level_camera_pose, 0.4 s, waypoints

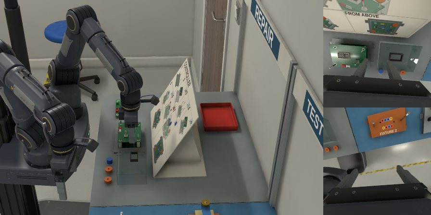R -270 937 1019, 0 100 0, -7 0 -100, 110. L -107 1045 1389, 0 100 -1, 4 -1 -100, 52. Base. Camera 2002, 0 55 83, 100 0 0
R432734505500600500493500400110 L473761597500600499504499400052 B500500500

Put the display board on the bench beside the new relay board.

L470764626500600500504500400052
